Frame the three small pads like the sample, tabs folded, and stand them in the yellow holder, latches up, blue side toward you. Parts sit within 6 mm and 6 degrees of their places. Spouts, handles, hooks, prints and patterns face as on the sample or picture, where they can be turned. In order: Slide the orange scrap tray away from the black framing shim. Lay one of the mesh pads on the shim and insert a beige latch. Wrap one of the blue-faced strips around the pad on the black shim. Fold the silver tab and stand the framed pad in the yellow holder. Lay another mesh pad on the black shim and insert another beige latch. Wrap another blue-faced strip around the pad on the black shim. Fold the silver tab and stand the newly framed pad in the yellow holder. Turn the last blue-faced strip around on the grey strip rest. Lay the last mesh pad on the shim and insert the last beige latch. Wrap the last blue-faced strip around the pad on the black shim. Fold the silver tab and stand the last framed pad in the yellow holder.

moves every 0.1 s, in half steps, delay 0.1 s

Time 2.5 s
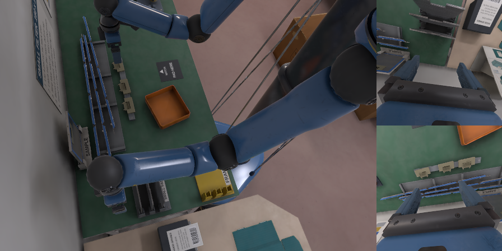C565 R451719422500600500527500404094e528680424 L470705282500600500528500404094e542670305

hold
B500498500
B499492501
B499484502
B498475503
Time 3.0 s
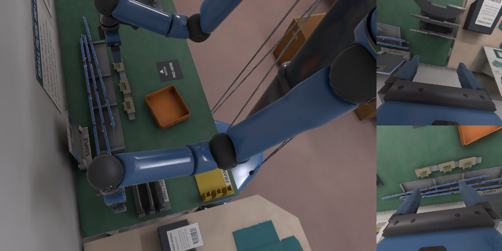C565 R451718423500600500528500404094e528680425 L470705283500600500528500404094e542670306

B497467504
B497461505
B497456506
B496452507
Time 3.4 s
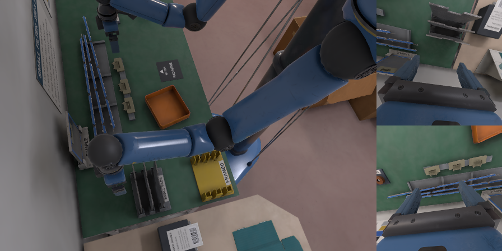C565 R447718437500600500529500404094e525680437 L468705297500600500529500404094e540670319

B495448507
B496445507
L501498502 B496444507
B496444507
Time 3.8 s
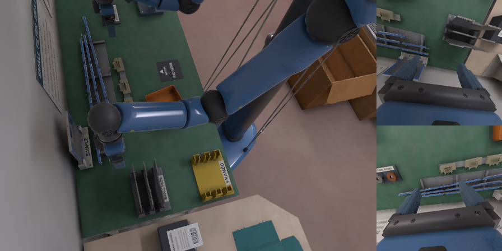C565 R441718456500600500531500405094e519680458 L465705317500600500531500405094e537670340

B495445507
B496447507
B496450507
B497455506
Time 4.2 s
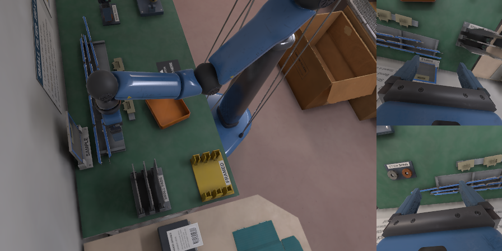C565 R434719477500600500533500406094e512680481 L461704339500600500533500406094e533670363

B497460505
B497467504
B497474504
B498481503
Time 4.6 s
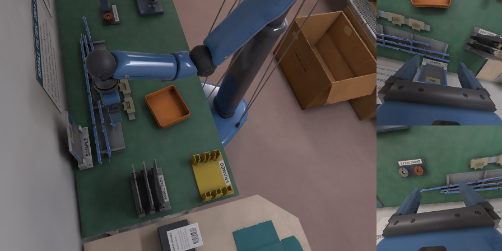C565 R429719492500600500535500406094e507680497 L458704354500600500535500406094e529670380

B499489501
hold
hold
hold
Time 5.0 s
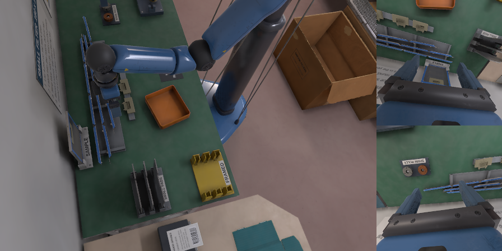C565 R428719495500600500535500406094e505680502 L458704357500600500535500406094e528670385

hold
hold
hold
R513502486500500500460 L509496491498500505477 B500500500
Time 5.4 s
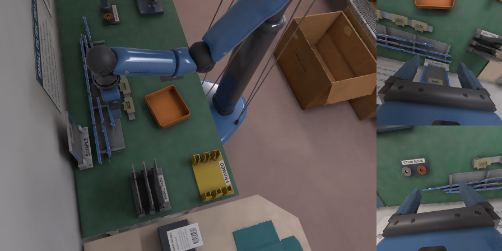C565 R428719494500600500535500406094e505680502 L458705356500600500535500406094e529670385

R527506462500498500460 L519494472497500511500
R548508437501496502460 L533492448494502519500
R561510419499496503500 L543488429492502527500
R568512412498496501500 L550484420490502531500
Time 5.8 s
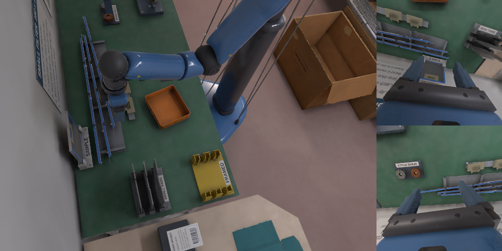C565 R435720484499600500537501407087e510682500 L463703348489599497534501406071e534673384

R568510412500494500460 L552482417487502534500
R569510414499494498465 L554482416488502536500
R567512413497496499500 L554480416487504534500
R566510412499496498500 L553480414487504534500
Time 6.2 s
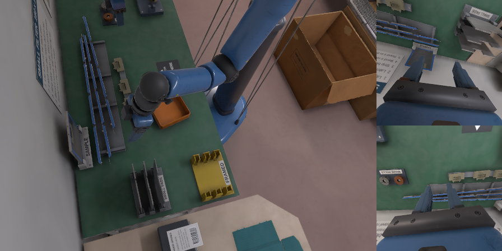C565 R451723465499600500540501408031e520684497 L475699329463592489532502405071e549680382

R568508412499496498500 L553480414490502535500
R570508411499496498500 L555480413490502535500
R570510411499494498500 L555480413487502534500
R570510411 L556480415487502534500
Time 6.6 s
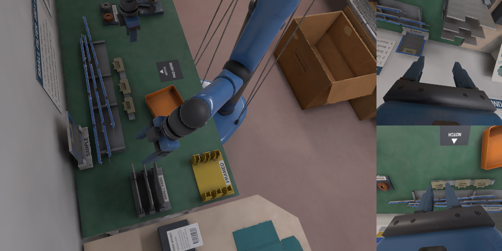C565 R466725445499600500543501410031e526685495 L487695310440578483529501404071e561682381

R567508411497496499500 L555478417489502534500
R567508411497496499500 L551478422490502533500
R568508412499496498500 L546480429491502530500
R567508413500496500500 L536484446492500523500
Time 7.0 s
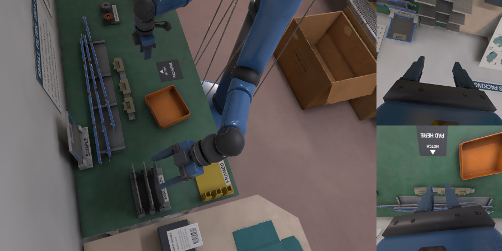C565 R481727426499600500546500411031e528685490 L498690292422558479527501404071e568682377

R564506417500496500500 L525490466494500515500
R550504434499496498500 L512494484497500506500
R534504454
R517502477
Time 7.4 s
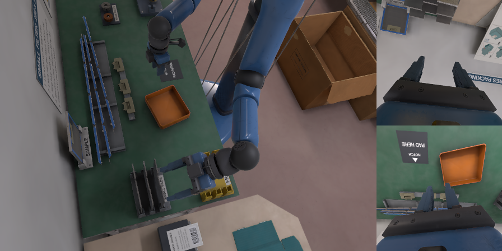C565 R494729409500600501549501413031e528683481 L503688285416550477527500404071e570681374

L497500504
hold
hold
hold
